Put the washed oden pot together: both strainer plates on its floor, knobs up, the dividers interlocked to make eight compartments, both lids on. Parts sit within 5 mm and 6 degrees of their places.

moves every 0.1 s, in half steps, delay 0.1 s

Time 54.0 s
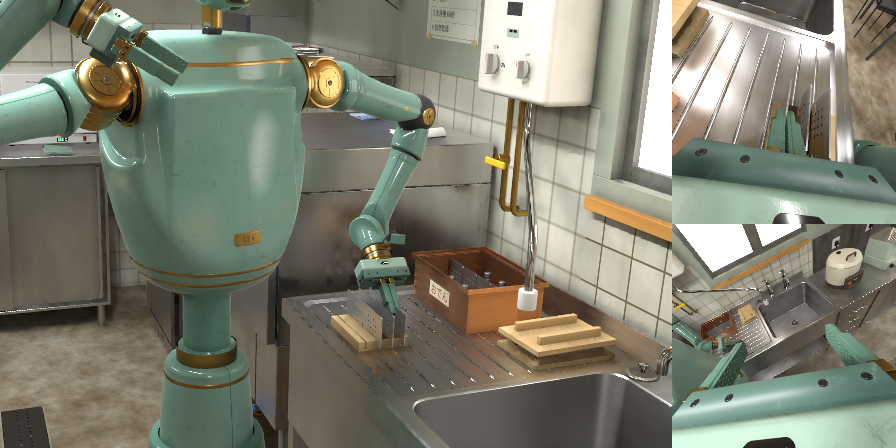C515 R445536581586551506504504400110e350562578 L542675707528567431407500463001e549572764

L500474500
L503452502500498500500
L506436506500496500500
L515432518500490500500
L529438530500482500500
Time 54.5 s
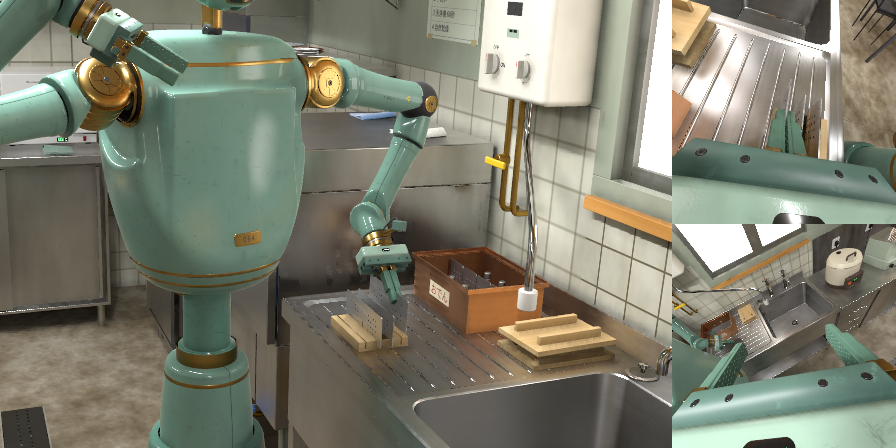C515 R445536581586551506504504400110e350562578 L542665708529567432408500461001e550563766

L541448545498472499500
L551454555498466499500
L555460561498462499500
L555462561499462497500e487456511
L555466561501462498500e485460510
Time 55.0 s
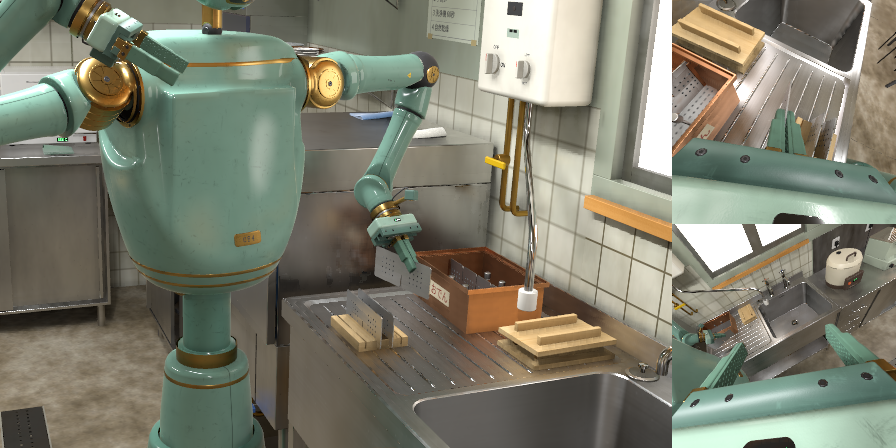C515 R445536581586551506504504400110e350562578 L553651721546567441421500439001e550547767

L553470560501462498500
L550476561500462500500
L551480559499462497500
L551484559499462497500
L548484560501462498500
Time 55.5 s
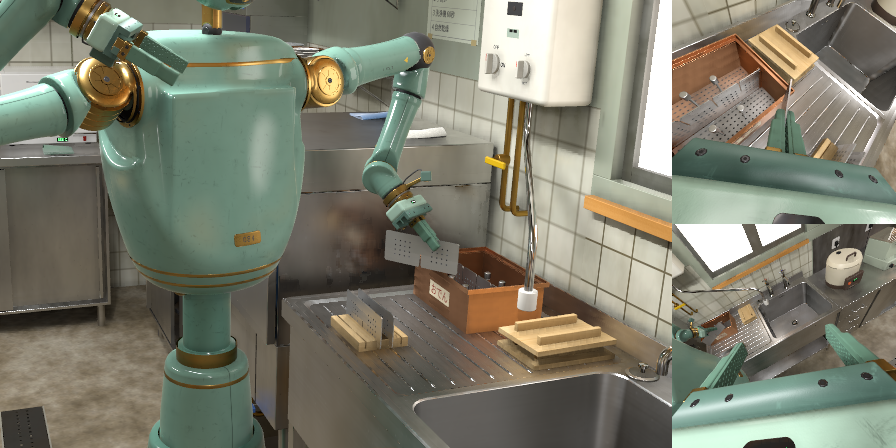C515 R445536581586551506504504400110e350562578 L567643737565566461448501415001e547538769

L548482560501462498500
L548482560501462498500
L548488560500462500500
L548492560500462500500
L546498561501462498500
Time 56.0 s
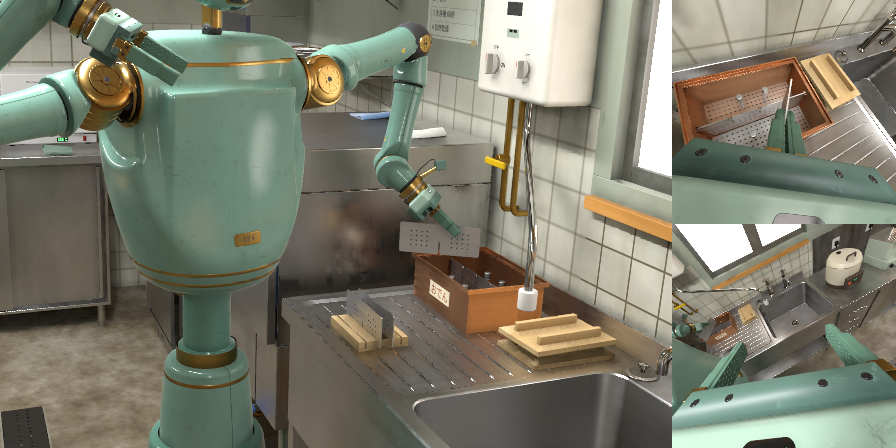C515 R445536581586551506504504400110e350562578 L580639754575565486481500402001e544532770

L546504561501462498500
L547512562501462498500
L546514561501462498500
L540514558500464500500
L537512551502468501500
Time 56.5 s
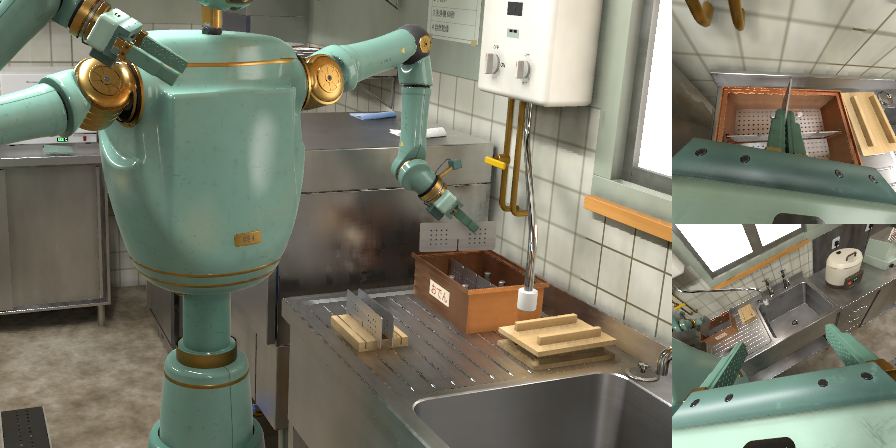C515 R445536581586551506504504400110e350562578 L593640771576563513516500401001e545534770

L526510536502478501500
L513506521500488500500
L506502510500494500500
L502500504
L501500503
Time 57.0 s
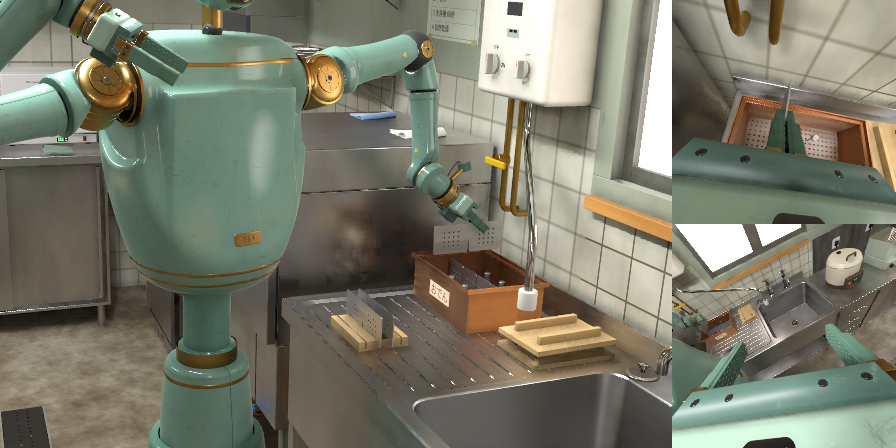C515 R445536581586551506504504400110e350562578 L599643780573563526534499406001e546537770

hold
L500500500
hold
L500500500500498500500
hold
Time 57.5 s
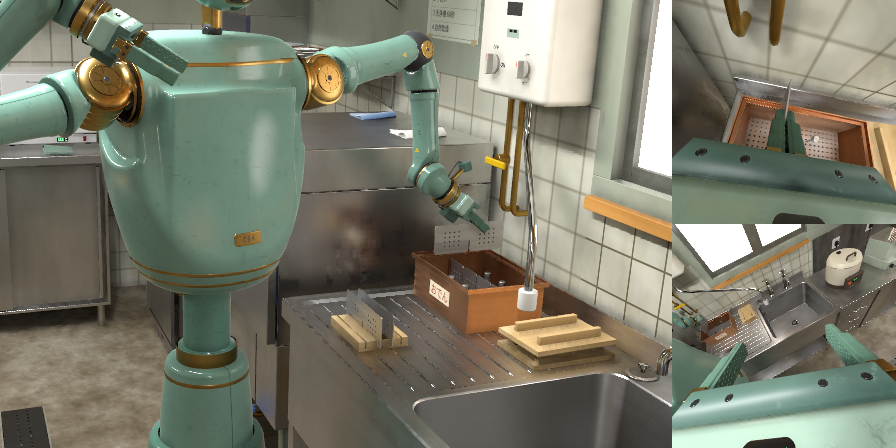C515 R445536581586551506504504400110e350562578 L600643780573563526534500406001e546537769

hold
L498498499
hold
L497502501501500498500
L495506501502500497500
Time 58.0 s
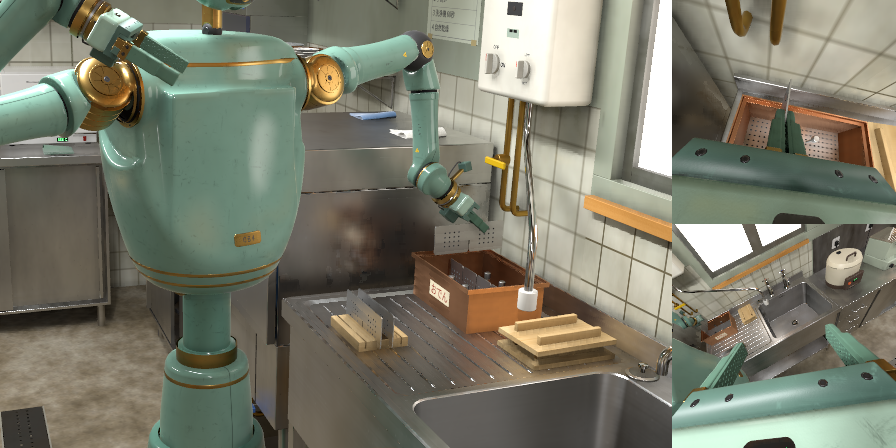C515 R445536581586551506504504400110e350562578 L599643780573563527535500406001e546537769

L491512504504500493500
L489516503502498492500
L490518501501498494500
L492516498503500495500
L492514498
